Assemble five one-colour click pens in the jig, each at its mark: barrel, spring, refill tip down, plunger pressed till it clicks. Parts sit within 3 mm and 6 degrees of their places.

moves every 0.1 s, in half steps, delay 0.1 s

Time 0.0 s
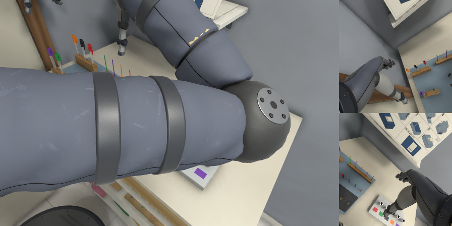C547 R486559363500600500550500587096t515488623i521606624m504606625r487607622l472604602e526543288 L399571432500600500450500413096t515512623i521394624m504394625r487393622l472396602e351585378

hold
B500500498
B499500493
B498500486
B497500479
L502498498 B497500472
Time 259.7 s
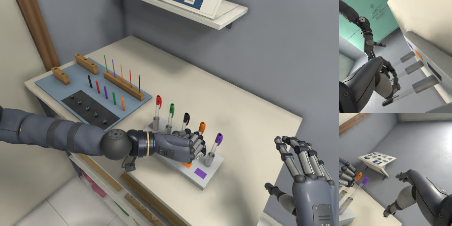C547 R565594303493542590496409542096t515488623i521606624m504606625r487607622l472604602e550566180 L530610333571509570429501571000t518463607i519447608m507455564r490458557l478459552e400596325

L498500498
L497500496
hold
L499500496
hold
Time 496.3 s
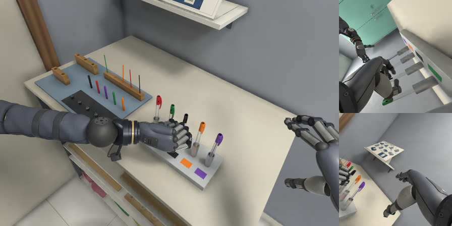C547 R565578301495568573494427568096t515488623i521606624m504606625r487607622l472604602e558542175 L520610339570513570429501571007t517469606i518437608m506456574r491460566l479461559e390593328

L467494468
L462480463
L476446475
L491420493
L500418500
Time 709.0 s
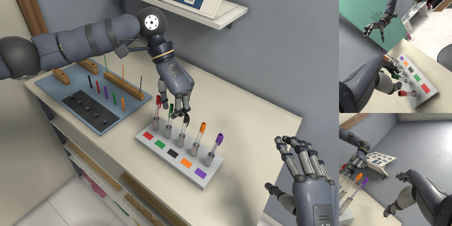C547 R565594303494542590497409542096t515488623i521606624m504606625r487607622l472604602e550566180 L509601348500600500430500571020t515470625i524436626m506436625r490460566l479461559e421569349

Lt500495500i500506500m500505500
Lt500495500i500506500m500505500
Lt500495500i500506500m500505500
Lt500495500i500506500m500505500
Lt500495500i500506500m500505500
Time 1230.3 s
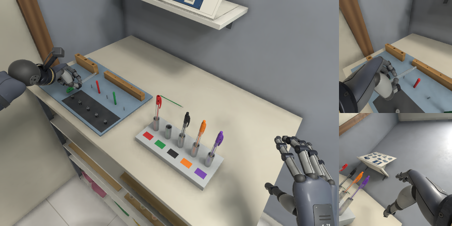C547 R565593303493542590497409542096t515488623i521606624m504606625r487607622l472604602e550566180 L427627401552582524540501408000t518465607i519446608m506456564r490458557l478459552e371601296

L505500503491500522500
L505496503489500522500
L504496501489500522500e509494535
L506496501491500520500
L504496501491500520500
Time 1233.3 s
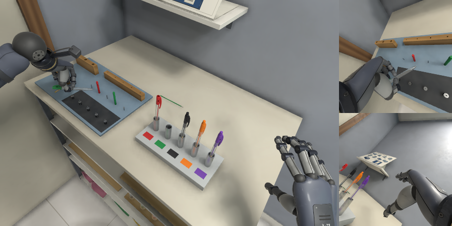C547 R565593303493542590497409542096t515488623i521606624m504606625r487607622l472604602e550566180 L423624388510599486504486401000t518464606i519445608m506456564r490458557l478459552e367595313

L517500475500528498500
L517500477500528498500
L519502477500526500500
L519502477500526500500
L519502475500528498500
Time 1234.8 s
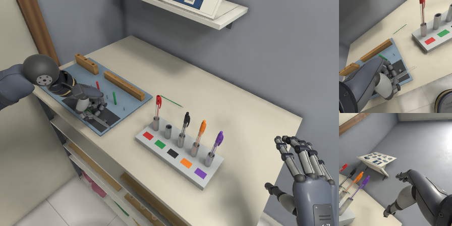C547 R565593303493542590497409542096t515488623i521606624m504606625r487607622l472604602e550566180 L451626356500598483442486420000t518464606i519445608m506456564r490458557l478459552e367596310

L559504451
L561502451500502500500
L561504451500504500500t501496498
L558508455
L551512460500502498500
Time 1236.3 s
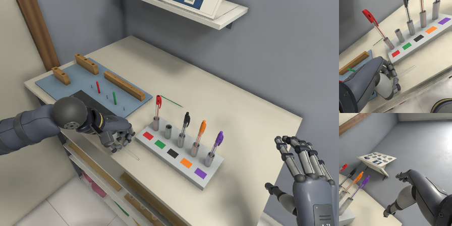C547 R565593303493542590497409542096t515488623i521606624m504606625r487607622l472604602e550566180 L474636338507599488435495424000t518464606i519445608m506456564r490458557l478459552e380603300

L486506504505498495500
L491506505505498495500
L494508503
L498508502
hold
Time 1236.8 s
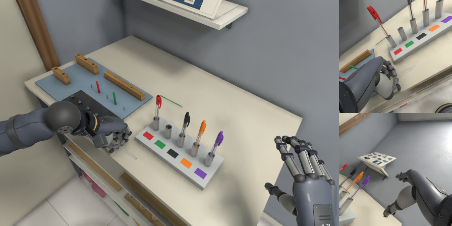C547 R565593303493542590497409542096t515488623i521606624m504606625r487607622l472604602e550566180 L472638339511599492437500423000t518464606i519445608m506456564r490458557l478459552e376603298

L500502500
hold
hold
hold
L500502500
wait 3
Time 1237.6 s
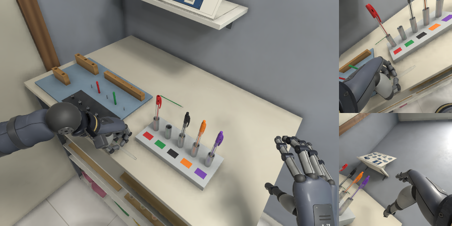C547 R565593303493542590497409542096t515488623i521606624m504606625r487607622l472604602e550566180 L472638339511599492437500423000t518464606i519445608m506456564r490458557l478459552e376603298

Lt500498499i500502499
Lt500501500i500501500
Lt500502500i500498500
Lt500503501i500497500
Lt500504501i499494500m500500501
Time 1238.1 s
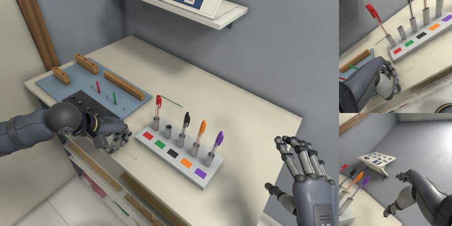C547 R565593303493542590497409542096t515488623i521606624m504606625r487607622l472604602e550566180 L472638339511599492437500423001t518466606i519445608m506456564r490458557l478459552e376603298

Lt500506501i499491500m500501505r500500502l500500502
Lt500503500m500501507r500503504l500501503
Lt500501499m500500506r500502506
Lt500500499m500500504r500500504l500500502
Li500500499m500500503r500499503l500500502
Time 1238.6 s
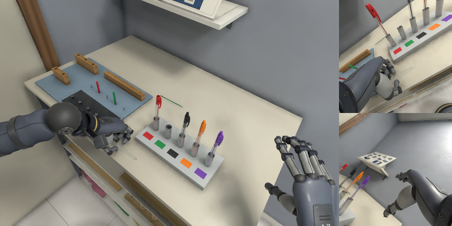C547 R565593303493542590497409542096t515488623i521606624m504606625r487607622l472604602e550566180 L472638339511599492437500423010t518470607i518435608m506456572r490460562l478460555e376603298

Lr500500502
Lr500500502l500500502
Lr500500502
hold
hold
Ll501501501
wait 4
L500488500
L496476503
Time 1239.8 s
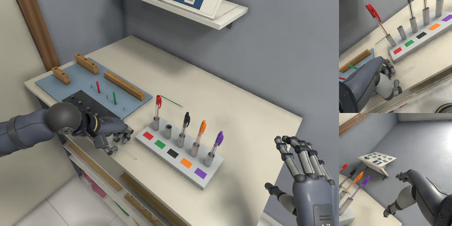C547 R565593303493542590497409542096t515488623i521606624m504606625r487607622l472604602e550566180 L472638339510599491437500423010t518471606i518435607m506457574r490460566l479461559e376603298

L482474513503498504500
L467478523505496507500
L456490531508494511500
L452498533510494513500
L460502528508496511500
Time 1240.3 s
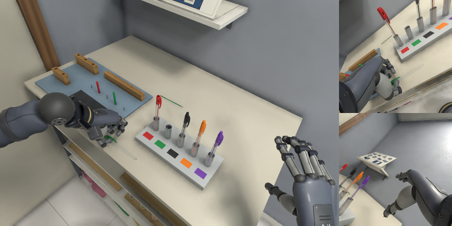C547 R565593303493542590497409542096t515488623i521606624m504606625r487607622l472604602e550566180 L466633344506600495439500421010t518471606i518435607m506457574r490460566l479461559e373601300

L473502520505496507500
L485500510
hold
hold
hold
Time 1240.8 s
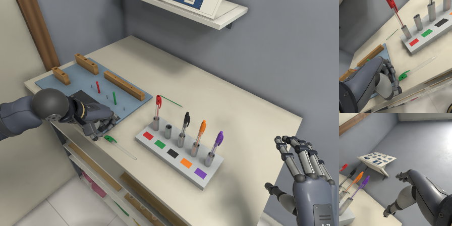C547 R565593303493542590497409542096t515488623i521606624m504606625r487607622l472604602e550566180 L459633349501600500441500419010t518471606i518435607m506457574r490460566l479461559e370600301

L509502493502500500500t500498500i500501500
L520502485t500496499i500503499m500500498r500500497l500500498
L533502477506500497500t500499500i500501500m500500501r500500499l500500501
L540502470507500495500t500497499i500503499m500500499r500500498l500500499
L540504468505500495500t500502501i500500501m500500501r500500502l500500501e525512480
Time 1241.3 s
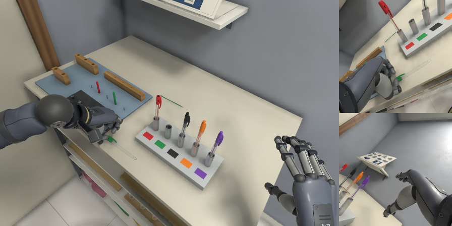C547 R565593303493542590497409542096t515488623i521606624m504606625r487607622l472604602e550566180 L464634345502600503441503419006t518468606i518437607m506457574r490460565l479461559e373601299

L532506473506500497500e522508485
L522512485
L511518492
L504520497
L500518498
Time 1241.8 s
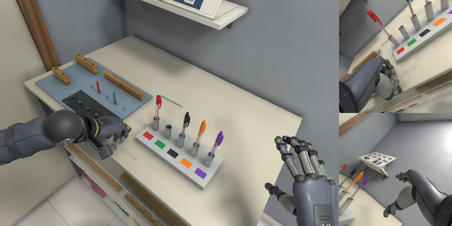C547 R565593303493542590497409542096t515488623i521606624m504606625r487607622l472604602e550566180 L471637340504600506441507419008t518470607i518437608m506457574r490460566l478461559e378604295

L500510500
L500504500
hold
Lt500496500i500504500
Lt500495500i501505500
Li501505500
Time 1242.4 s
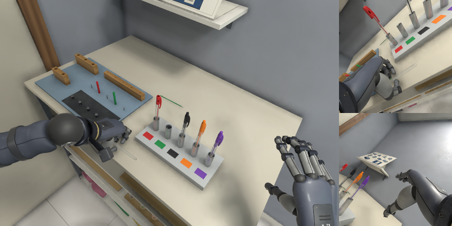C547 R565593303493542590497409542096t515488623i521606624m504606625r487607622l472604602e550566180 L471639340504600506441507420005t518468607i518439608m506457574r490460566l478461559e378604294

Li501505500
Lt500498500i500505500
Li500505500
Lt500501499i500501499r500500499
Lt500499498i500502498m500500498r500500497l501500498
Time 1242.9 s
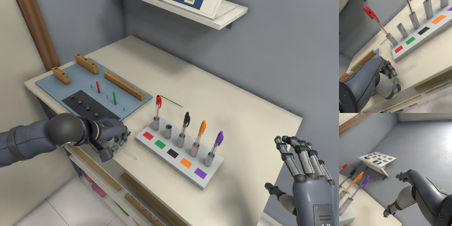C547 R565593303493542590497409542096t515488623i521606624m504606625r487607622l472604602e550566180 L471639340504600506441507420000t518464607i519445609m506457574r490460566l478461559e378604294

Lm500500497
Lt500497499i500504499m500500497r500500497l501500497
Lm500500497r500500497
Lt500497499i501504498m500500497r500500497l500500498
Lt500497499i501504498m500500497r500500497l500500498
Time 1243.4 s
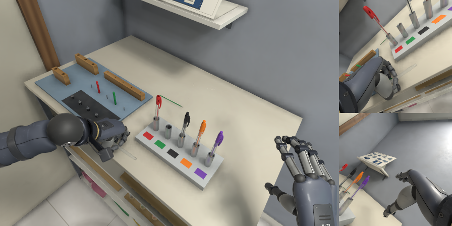C547 R565593303493542590497409542096t515488623i521606624m504606625r487607622l472604602e550566180 L471639340504600506441507420000t518464605i519446608m506457570r490460562l479461556e378604294

Lm500500497r500500497l500500498
L500500502495498505500t501497499m500500497r500499498l500499498
L500498502487498510500
L502500502480500513500
L503500504474500516500m500499499r499499499l500499499
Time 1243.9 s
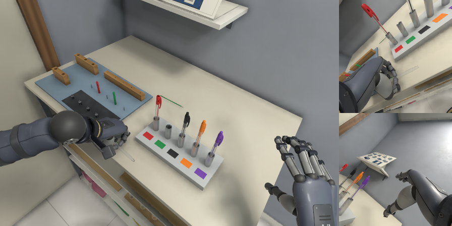C547 R565593303493542590497409542096t515488623i521606624m504606625r487607622l472604602e550566180 L471639340499600500442499419000t517464606i519447608m507457565r491459559l479460553e382604297

L503500504472500518500
L502500502475500520500
L502500500476500518500
L500500500480500515500
L500502500485502510500
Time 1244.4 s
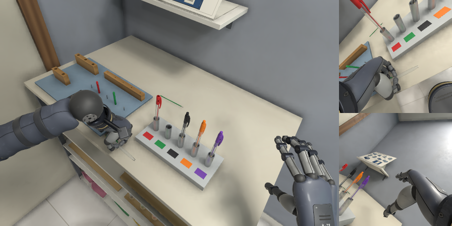C547 R565593303493542590497409542096t515488623i521606624m504606625r487607622l472604602e550566180 L471638340485596479444474422000t518464606i519447608m507456565r490458558l478459552e391604303

L500504500489502508500
hold
L498506498
hold
hold
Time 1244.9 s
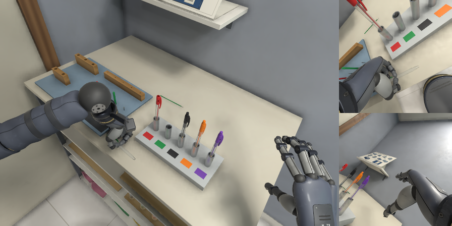C547 R565593303493542590497409542096t515488623i521606624m504606625r487607622l472604602e550566180 L471638340479593471445465425000t518464606i519448607m507456565r490458558l478459552e395604306

hold
hold
hold
Lt500498499i500501499
Lt500501500i500499500
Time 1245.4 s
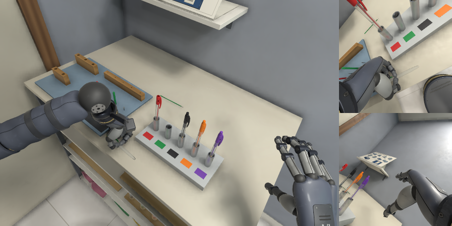C547 R565593303493542590497409542096t515488623i521606624m504606625r487607622l472604602e550566180 L471638340479594471445465424000t518464606i519448607m507456565r490458558l478459552e395604306

Lt500502500i500498500
Lt500503500i500497500
Lt500504500i499495501
Lt500501500
Li499495502
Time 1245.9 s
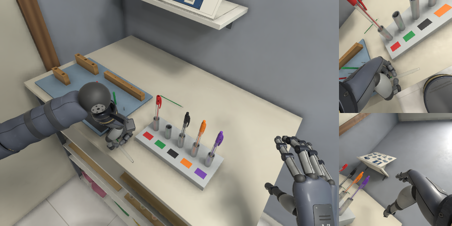C547 R565593303493542590497409542096t515488623i521606624m504606625r487607622l472604602e550566180 L471638340479593471445464425001t518467606i519447606m507456565r490458558l478459552e395604306

Li499495502
Li499494502
Li499494503
hold
Li499494503
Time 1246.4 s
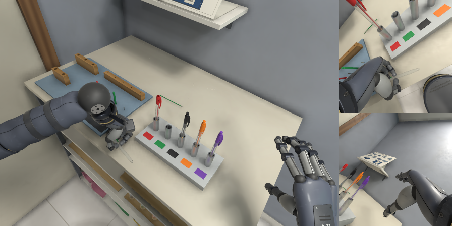C547 R565593303493542590497409542096t515488623i521606624m504606625r487607622l472604602e550566180 L471638339479593471445464425001t518467606i519445606m507456565r490458558l478459552e395604306

Li499493503
L498504502500498500500t500501500i499489503m500500502r500500502l500500502
L498494502504498497500i499488504m500501505r500501504l500500503
L495486505507500495500t500503501i499486503m500500506r500501504l501502505
L485484510513500492500i499492501m500500506r500501505l501502504
